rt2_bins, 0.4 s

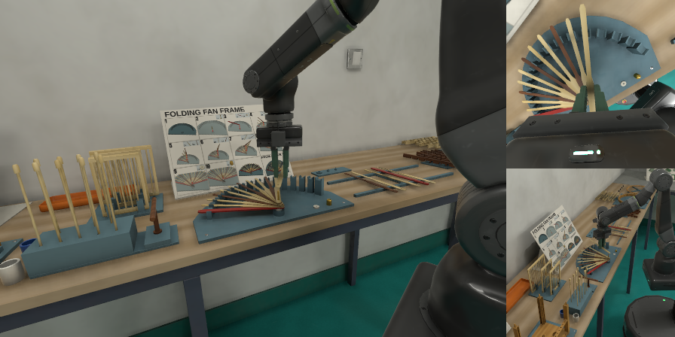R 476 -38 85, 0 -1 -100, -83 -56 0, 13. Base. Camera 97 425 266, 70 -67 -27, -70 -71 -6

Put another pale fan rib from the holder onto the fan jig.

0 128 128 125 128 128 128 234 128 128 128
